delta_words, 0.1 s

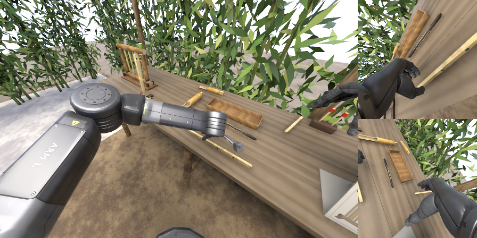R 445 234 261, 0 100 0, 6 0 100, 96, tips 15 -12 123, 21 106 124, 4 106 125, -13 107 122, -28 104 102. L 127 441 366, -26 94 22, -64 0 -76, 34, tips 15 -22 125, 21 -72 125, 4 -72 125, -13 -72 121, -28 -74 109. Base. Camera 489, -1 68 74, 100 1 0

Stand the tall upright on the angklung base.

R right 0 tipaway 0 L left 1 down 18 away 1t500500500i500500500m500500500l500501500 B500500500
